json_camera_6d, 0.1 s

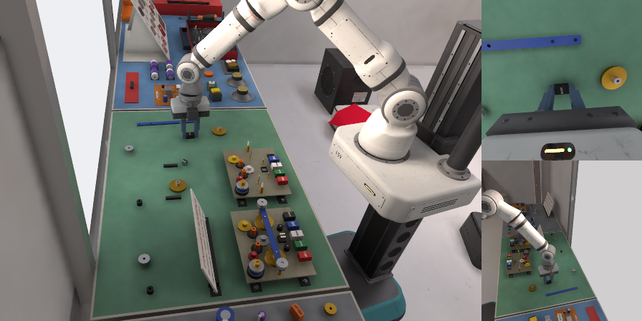R -161 -86 1213, -9 77 63, 95 -11 28, 28. Base. Camera 730, 10 -77 -63
{"arm": {"position": [-0.161, -0.086, 1.213], "rotation": [-0.284, -0.627, 0.725, 0.954, -0.110, 0.279], "gripper": 0.028}, "base": [0.000, 0.000, 0.000]}

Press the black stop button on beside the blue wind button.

{"arm": {"position": [-0.161, -0.086, 1.213], "rotation": [-0.284, -0.627, 0.725, 0.954, -0.110, 0.279], "gripper": 0.001}, "base": [0.000, 0.000, 0.000]}
